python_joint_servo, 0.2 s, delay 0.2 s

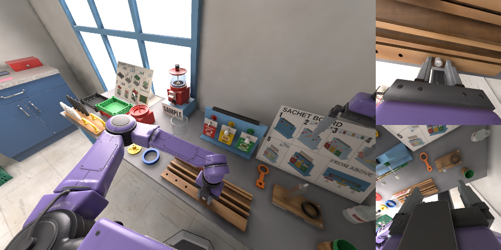R joints 156 52 48 97 82 126 -164, 451 -300 345, 0 0 -100, -46 -89 0, 94. L joints 90 23 79 117 64 98 49, 313 10 29, -17 4 -98, -24 -97 0, 34. Torso joints 691. Base. Camera 129 25 607, 69 22 -69, 30 -95 0
right.servo_j([2.718, 0.906, 0.838, 1.688, 1.433, 2.207, -2.857])
right.gripper.move(0.094)
left.servo_j([1.562, 0.397, 1.377, 2.048, 1.123, 1.717, 0.861])
left.gripper.move(0.034)
torso.move(0.691)
base.move(0.000, 0.000, 0.000)

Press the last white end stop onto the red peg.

left.servo_j([1.562, 0.399, 1.376, 2.050, 1.121, 1.715, 0.863])
left.gripper.move(0.000)
